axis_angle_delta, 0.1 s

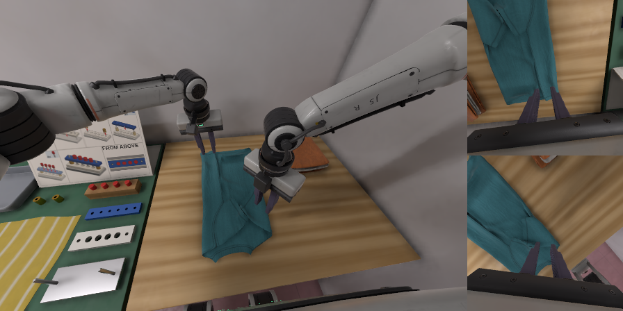R 350 -122 864, -2 -1 -100, -78 -62 2, 28. L 583 34 877, 16 -5 -99, -1 100 -5, 29. Base. Head -7 46. Camera 150 -10 1284, 69 -8 -72, -12 -99 0

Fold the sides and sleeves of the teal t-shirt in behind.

right position: 2.6 -2.9 1.6; rotation: 0.06 -0.14 0.99 5.8
left position: -2.9 0.8 0.6; rotation: 0.37 0.93 -0.07 3.6
